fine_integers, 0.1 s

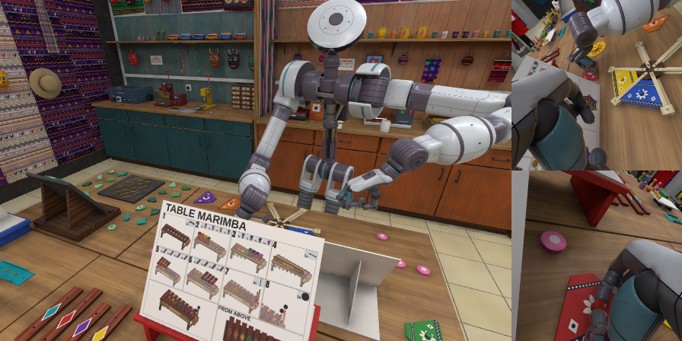R 723 11 804, -1 0 -100, 94 -34 -1, 3, tips 24 40 132, 27 72 134, 9 55 92. L 422 353 1022, -1 1 -100, -65 76 1, 24, tips 24 -27 133, 25 -89 135, 9 -54 93. Base. Camera 1234 590 1536, -68 -60 -43, -66 75 1
72291,1061,80384,-25639,-18031,32,314,2415,3962,13244,2730,7181,13445,892,5451,9194,42159,35327,102244,10803,-29481,-171,2413,2394,-2726,13340,2494,-8919,13549,858,-5439,9298,0,0,0

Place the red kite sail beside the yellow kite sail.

72295,1067,80539,-25639,-18033,29,0,2512,4659,13053,2824,6681,13259,891,5390,8806,42183,35312,102256,10803,-29482,-170,2424,2407,-2678,13315,2493,-8931,13555,859,-5440,9308,-1,0,1
